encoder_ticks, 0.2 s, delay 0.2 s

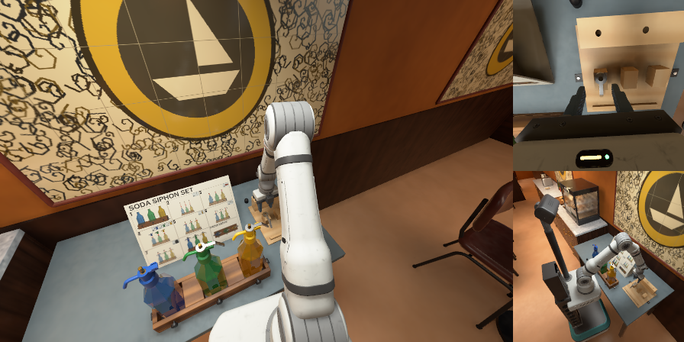R joints 9 41 111 0 28 -20, 551 -78 852, 0 0 -100, 18 -98 0, 46. Torso joints 538. Base. Camera 6 126 1578, 73 -21 -65, -28 -96 0
2151,2514,3315,2053,2362,1822,46,538,0,0,2048

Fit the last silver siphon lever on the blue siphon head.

2153,2552,3303,2041,2331,1844,46,538,0,0,2048
